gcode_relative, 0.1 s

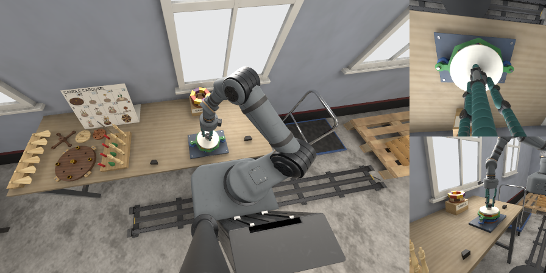R 415 72 140, 0 0 -100, -73 68 1, 41. Base. Camera 3 159 936, 46 -7 -89, -16 -99 0

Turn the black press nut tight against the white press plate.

G91 G1 X0.0 Y0.0 Z0.0 A0.1 B0.0 C11.1 S53.7
